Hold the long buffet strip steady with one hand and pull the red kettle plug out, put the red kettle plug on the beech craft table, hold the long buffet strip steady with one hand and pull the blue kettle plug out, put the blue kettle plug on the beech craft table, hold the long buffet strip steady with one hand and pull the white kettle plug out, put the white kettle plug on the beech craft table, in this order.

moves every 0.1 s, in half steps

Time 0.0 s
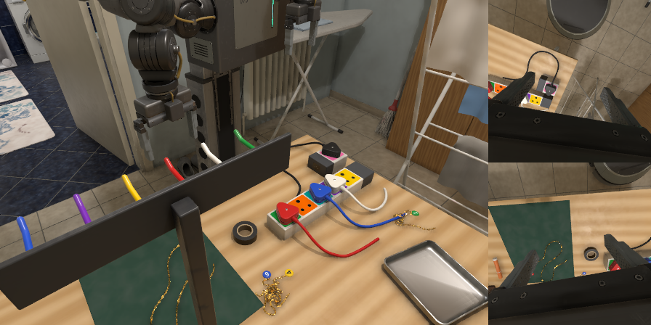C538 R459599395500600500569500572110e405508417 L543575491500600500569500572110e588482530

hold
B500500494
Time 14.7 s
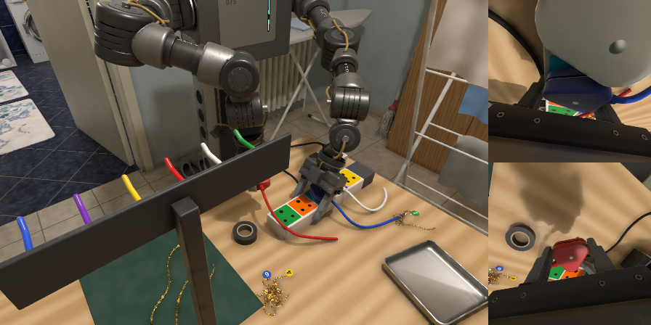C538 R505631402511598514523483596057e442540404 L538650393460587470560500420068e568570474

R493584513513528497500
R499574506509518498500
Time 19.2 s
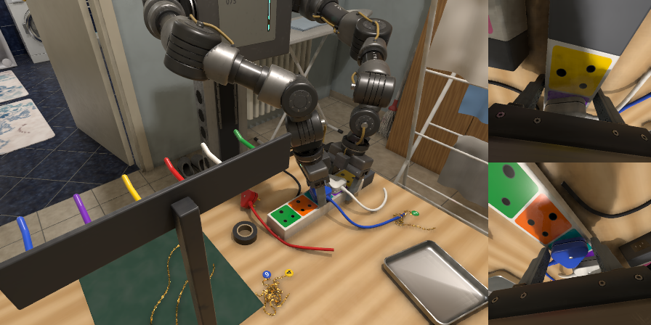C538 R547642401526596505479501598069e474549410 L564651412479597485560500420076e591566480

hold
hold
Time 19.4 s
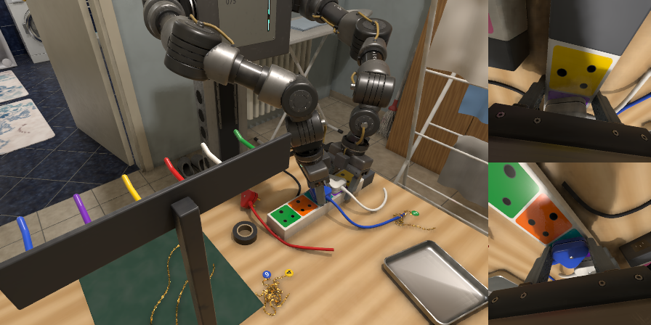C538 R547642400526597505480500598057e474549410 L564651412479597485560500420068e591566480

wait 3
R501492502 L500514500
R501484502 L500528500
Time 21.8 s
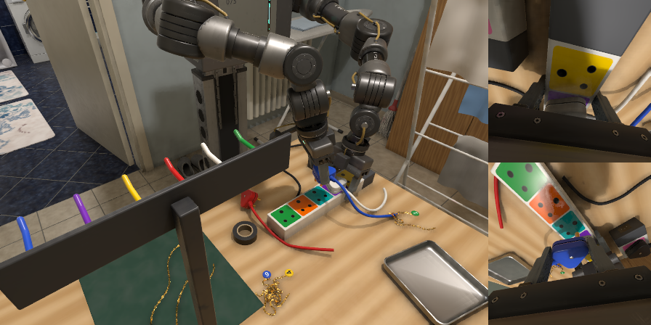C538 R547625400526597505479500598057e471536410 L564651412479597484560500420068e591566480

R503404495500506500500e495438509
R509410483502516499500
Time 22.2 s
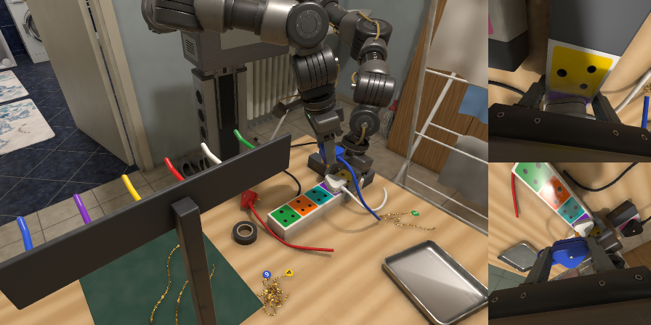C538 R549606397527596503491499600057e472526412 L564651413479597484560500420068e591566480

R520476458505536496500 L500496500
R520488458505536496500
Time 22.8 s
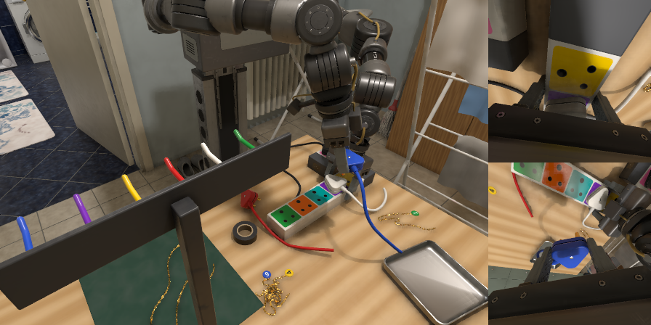C538 R555603385531595499527492596057e479530415 L564651412479597485560500420068e591566480

R517518464505536493500
R517532466506536495500
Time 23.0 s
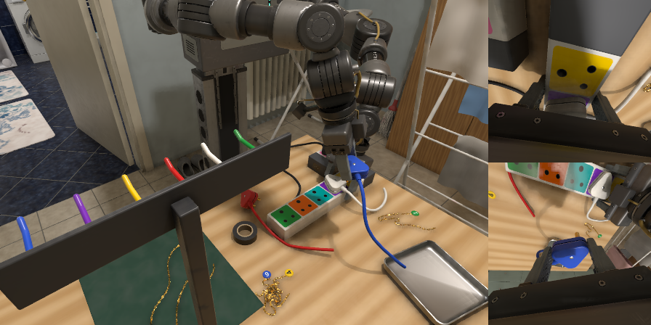C538 R557605380533594497542489590057e482532415 L564651412479597485560500420068e591566480

R513550472508534494500
R509576483505532493500
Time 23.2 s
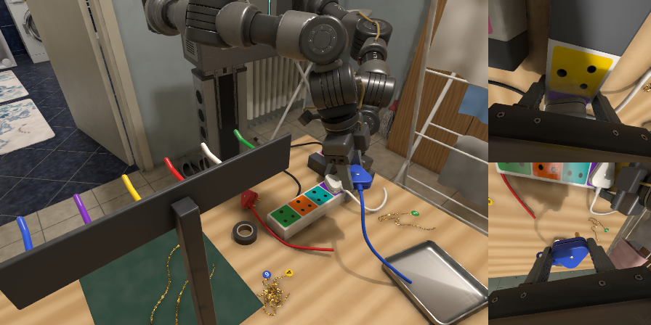C538 R559610376534594496552485584057e485537416 L564651412479597485560500420068e591566480

R504598489505530493500
R501608494505526493500
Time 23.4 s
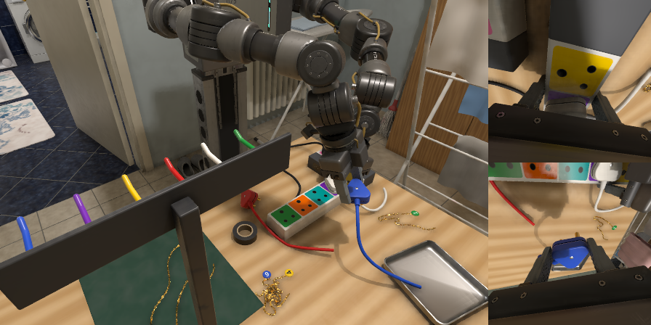C538 R559620375535593494561482577057e485544415 L564651412479597485560500420068e591566480

R500610500505524493500
R501600502503522495500e498564501
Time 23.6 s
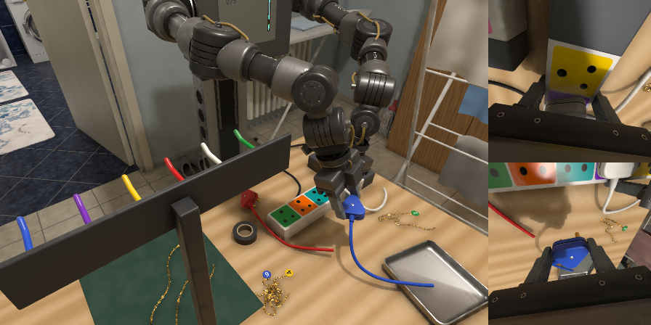C538 R559628375536593493565480573057e484553415 L564651412479597485560500420068e591566480

R501586502505520496500
R500562500503512498500
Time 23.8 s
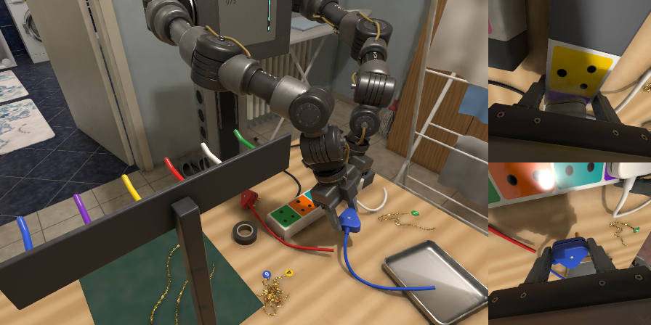C538 R559641375537592491572477566057e485559416 L564651412479597485560500420068e591566480

R498542501502504499517 L498496501500500500516
R500520500499500498500
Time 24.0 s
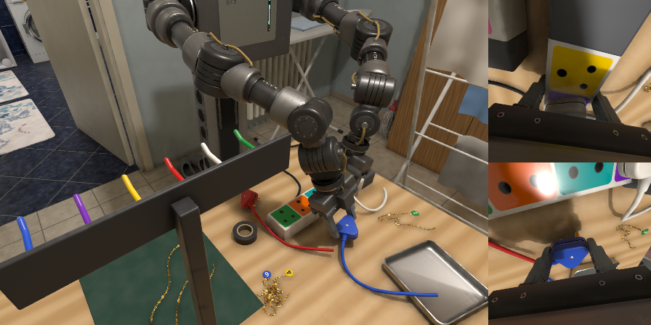C538 R559646375537592491573476564057e486562417 L564651412479597485560500420068e591566480

R500508503
hold
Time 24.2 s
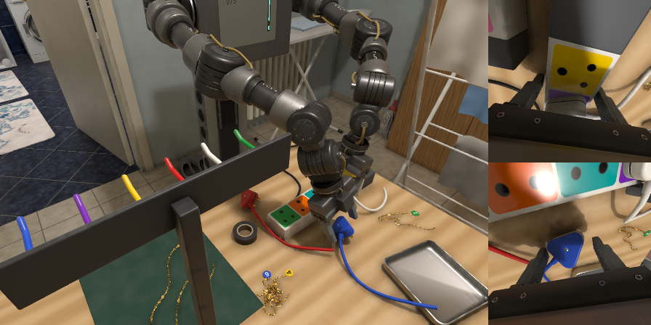C538 R559647375538592491573476564074e486563417 L564650412479597484560500420084e591566480

L501500502
hold
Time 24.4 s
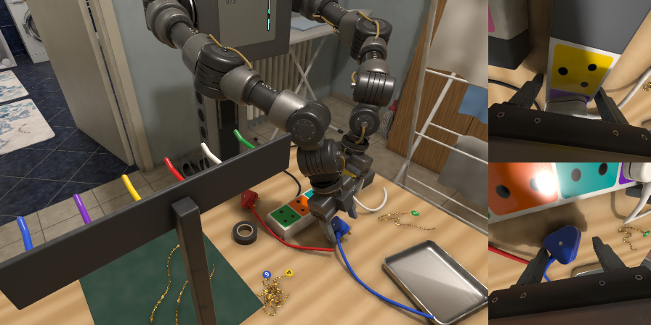C538 R559647375538592491573476564074e486563417 L564650412479597484560500420084e591566480

hold
hold
hold
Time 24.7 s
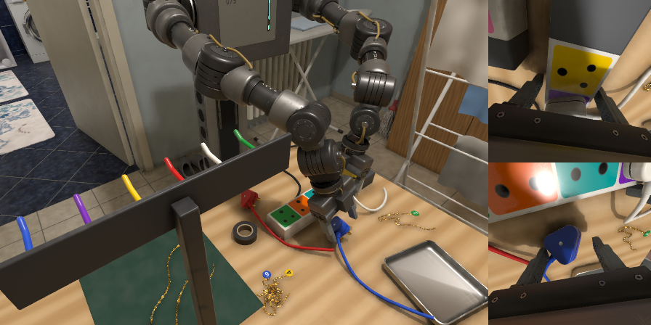C538 R559647375538592491573476564074e486563417 L564650412479597485560500420084e591566480

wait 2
L500502500
hold
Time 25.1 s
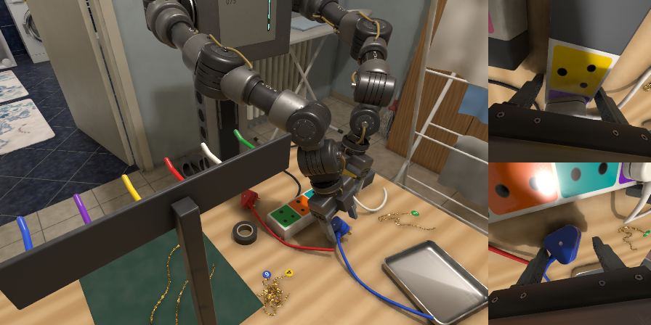C538 R559647375538592491573476564074e486563417 L564650412479597485560500420084e591566480

hold
hold
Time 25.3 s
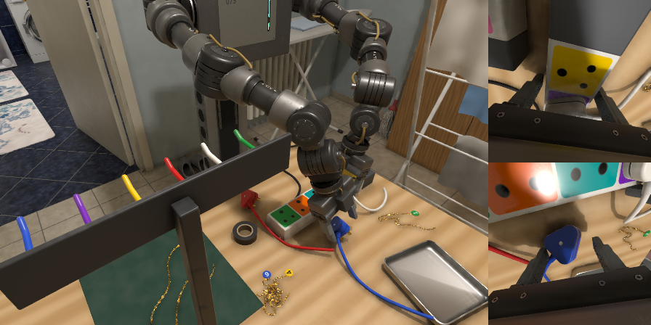C538 R559647375538592491573476564074e486563417 L564651412479597485560500420084e591566480

R490474503 L505472506
R479448506498498501510 L510444510500498500500
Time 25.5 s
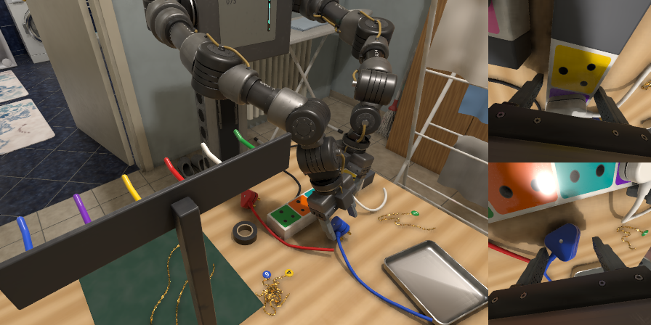C538 R558643375538592491573477565074e484562416 L565647413479597485560500420084e592565481

R466428512497488502500 L517418512496492501500
R463432521497474505500 L512414516492486503488e564458529
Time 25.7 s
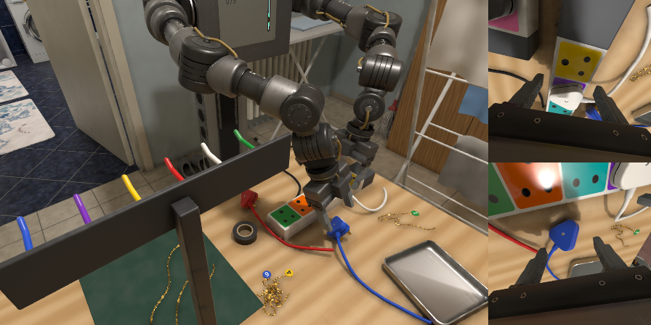C538 R554636377537592491569478569083e478557412 L566639414480596482563499422084e597561483

R469452525493462508500 L506434511487474510500
R481476528492452509500 L495468507484464515500
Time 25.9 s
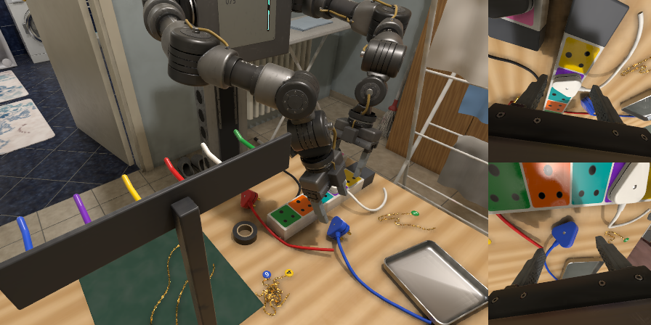C538 R552632379536593493562481576084e474552410 L567633415479595477568498427072e604558486

R484494525490450510500 L490492503481458518500
R489498524492448509500 L487500500481460518500
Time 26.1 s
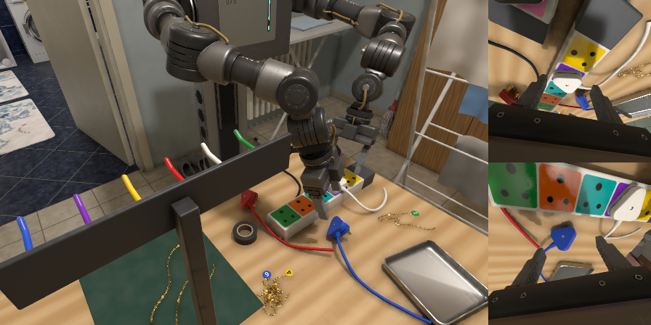C538 R550631382533594497544487589084e473550410 L565632416477591465581497441072e610562491

R487502526491448507500e503476500 L489502499484468515500
R488502527492448506500 L492502499489478512500
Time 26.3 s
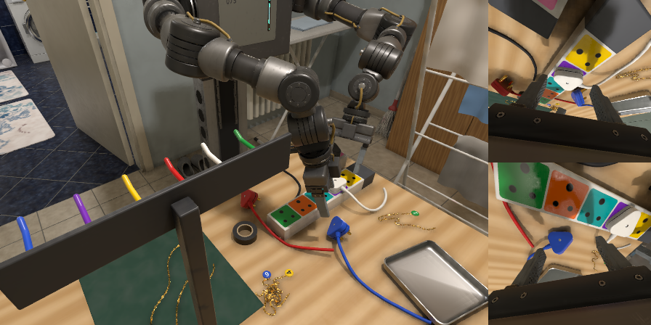C538 R549632385531595500527491596084e474548410 L564632415477588458587499450072e613566495

R487504526494448505500 L494502499493488508500
R489506524494450505500
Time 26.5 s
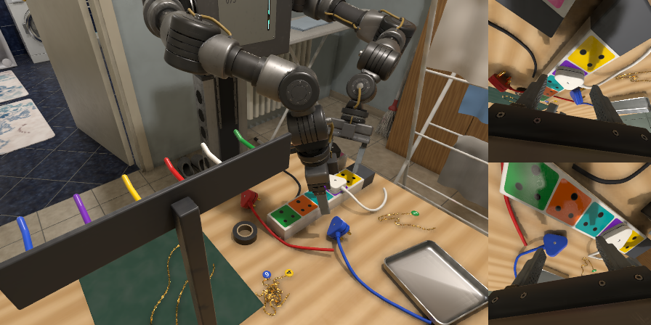C538 R548632387529596504508494599084e474546410 L564633415477586455588500453072e614568497

R489504524492450503500 L500500500
R489502524494448502500
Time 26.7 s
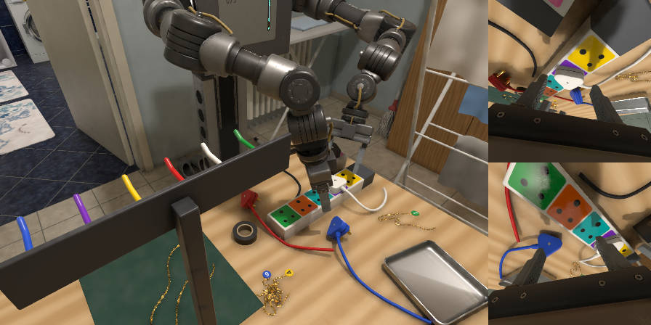C538 R547632389528596505495496600084e474545410 L564633415476586455588500453072e614568497

R487502526497448502500
R490502526496450501500
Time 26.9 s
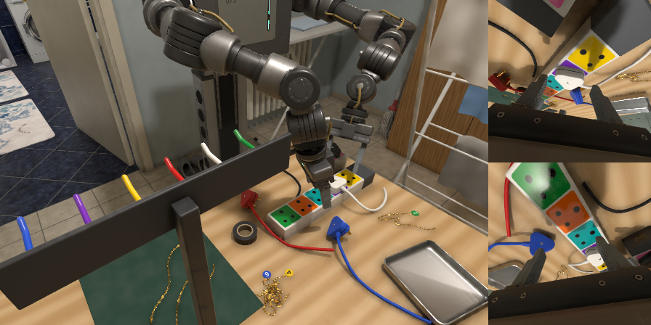C538 R545633392525596510472498596084e475543411 L564633416476586455588500453072e614568497

R491502525496450501500
R490502523496452501500
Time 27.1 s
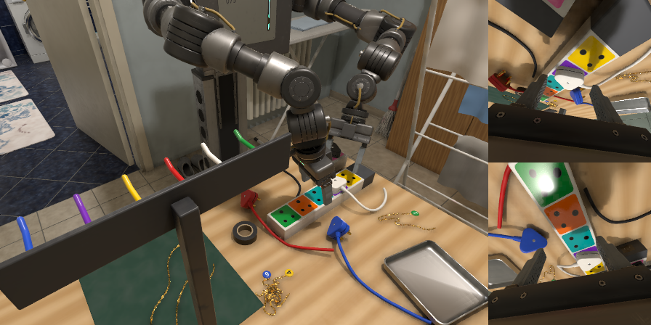C538 R545633394524596512459499591084e475542411 L564633416476586456588500453072e614568497

R491502517497460500500
R493502513499472498500e502488503
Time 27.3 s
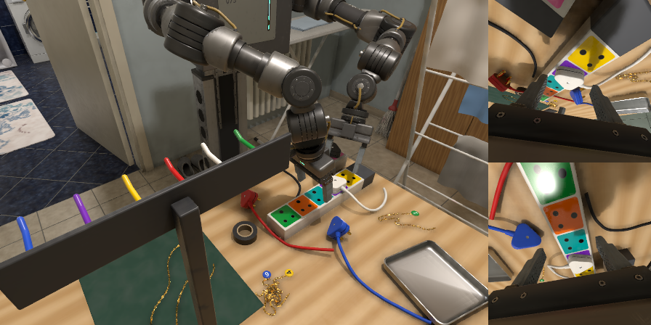C538 R544633396522597514443500582084e475541411 L564633416476586456588500453072e614568497

R496500508500486500500
hold
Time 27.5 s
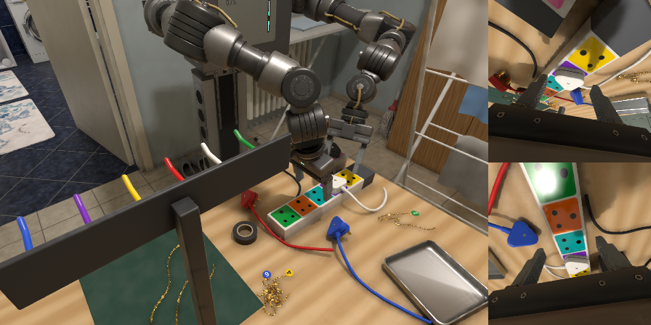C538 R543633397521597515440500580084e476540411 L564633416476586456588500453072e614569497

hold
R500500500500500500500
hold
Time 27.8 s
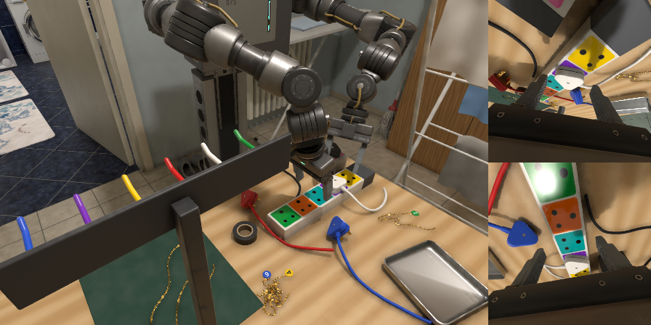C538 R543633397521597515440500580084e476540411 L564633416476586456588500453072e615569497

R503512500 L495510494
R507530505 L490528485502500499500
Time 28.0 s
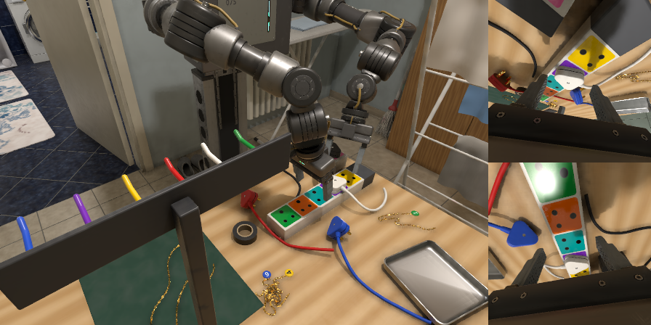C538 R543634397521597515440500580084e476540412 L564633415476586455588500453072e614569497

R512552508 L487542477
R513568510 L487542477
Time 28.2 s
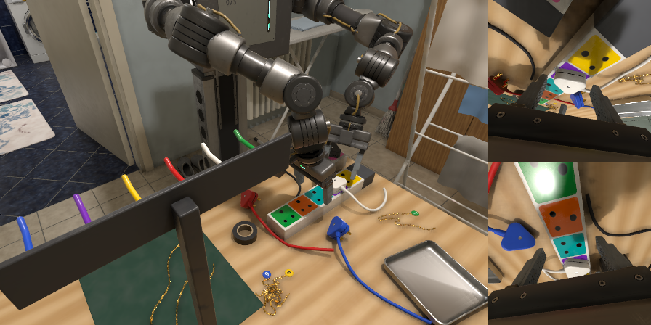C538 R544639398521597515440500580084e478544412 L562637413477587456588500453072e611571495

R516568510 L490532485
R512552508 L498514494
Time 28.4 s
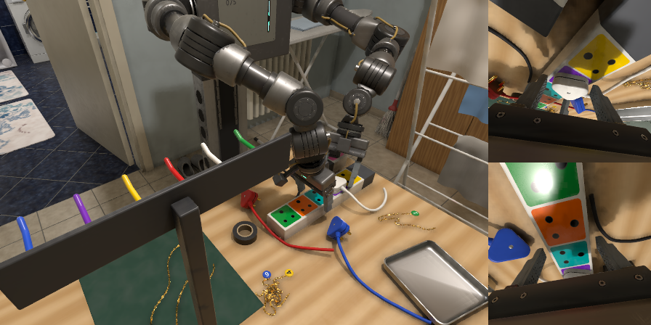C538 R546647399521597515440500580084e481550413 L561641411477587457588500453072e609573493

R508530507
R502514503
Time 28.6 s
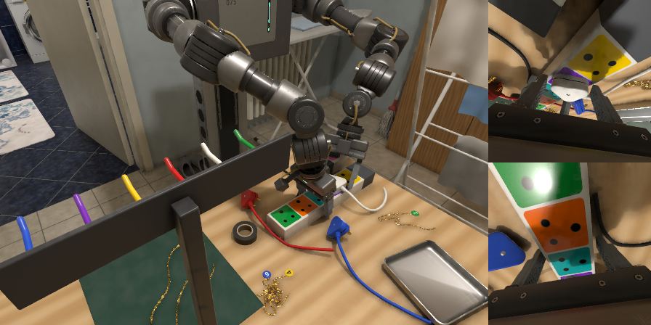C538 R547650400521597515440500580084e482553414 L561642411477587456588500453072e609573493

hold
hold
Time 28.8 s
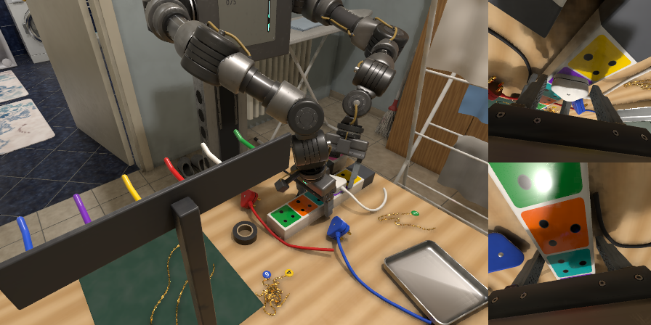C538 R547651400521597515440500580084e482553414 L561641411477587456588500453072e609573493

R500498500500500500475 L500500500500500500476
hold
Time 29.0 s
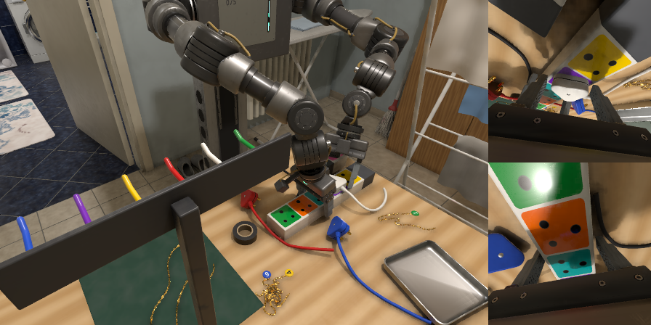C538 R547651400521597515440500580084e482553414 L561641411477587456588500453072e609574493

hold
hold
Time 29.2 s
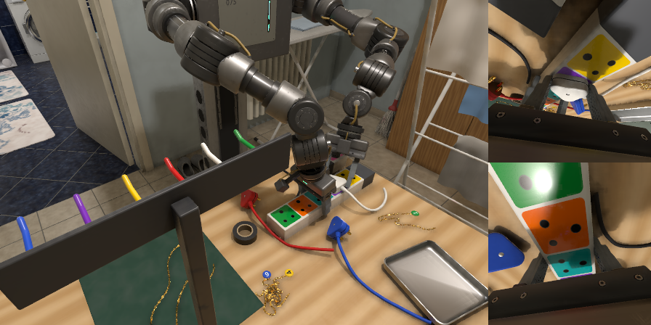C538 R547651400521597515440500580068e482553414 L561641411477587456588500453058e609574493

hold
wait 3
R500514500 L498492501
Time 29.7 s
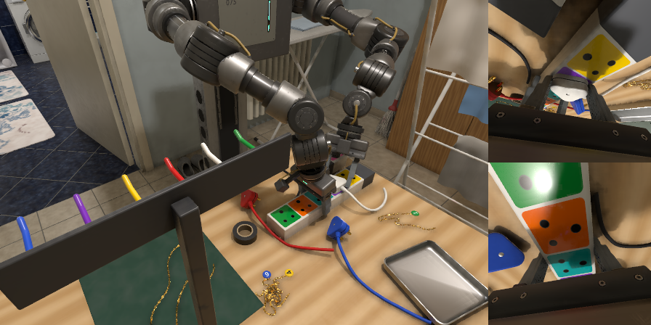C538 R547651400521597515440500580068e482553414 L561641411477587456588500453057e609573493

R500528500 L498484501
R500532500 L497472500
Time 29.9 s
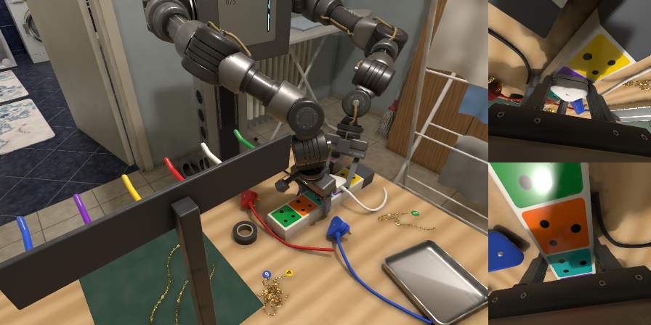C538 R547651400521597515440500580068e482553414 L561641411478587456589499453057e609573493

L499458498
R498524497 L498442497e512462498
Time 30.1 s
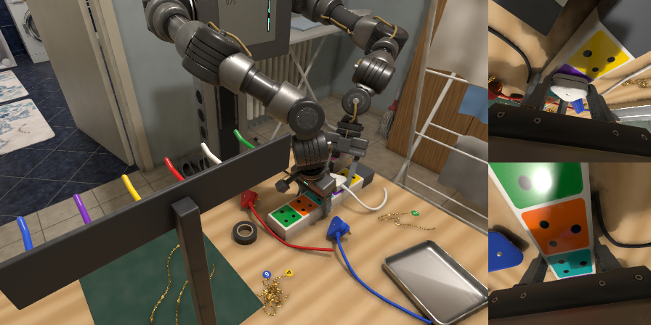C538 R547651400521597516439500580068e483554414 L562640411478588457589499454057e608572493

R496514498 L498430497
R497506500 L497438500
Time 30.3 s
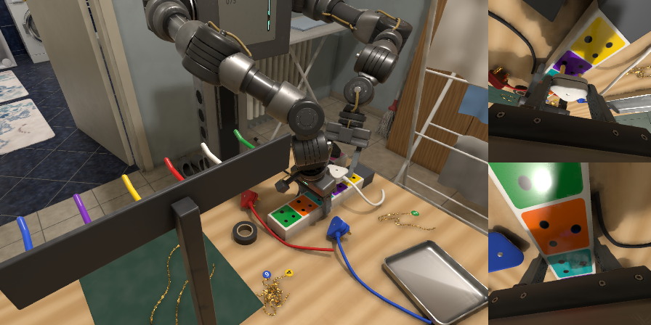C538 R547651400521597516440500580068e483554414 L561631411477587456588499453057e610568492

R497500500 L500462500
R499498498 L500478497
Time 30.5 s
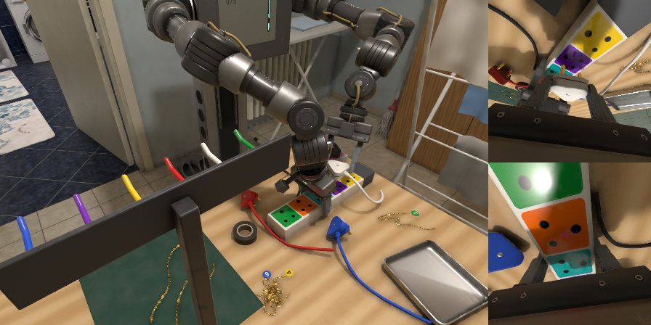C538 R547651400521597516440500580068e482553414 L561628411477587456588500453057e610565493

hold
hold
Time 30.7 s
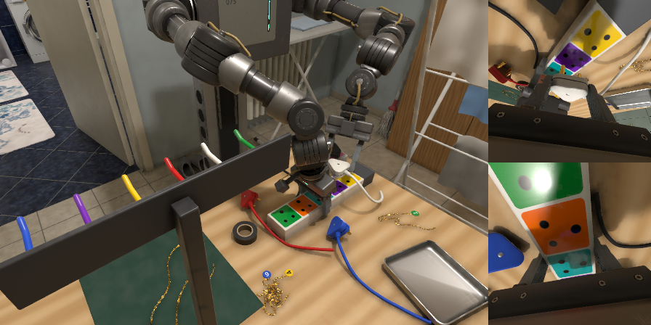C538 R547651400521597516440500580068e482553414 L561628411477587456588500453057e610565492

R500498500 L500498500
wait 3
R500496500
hold
hold
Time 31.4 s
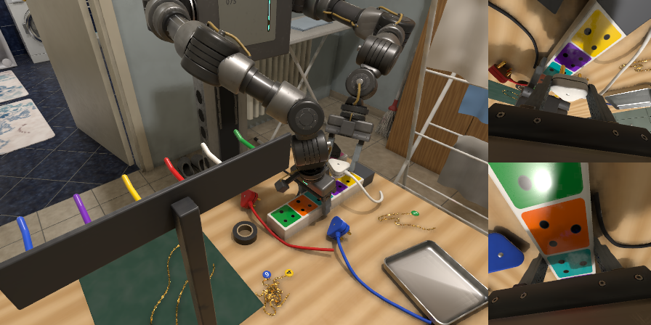C538 R547651400521597515440500580068e482553414 L561628411477587456588500453057e610565492

hold
L505498496501492502500
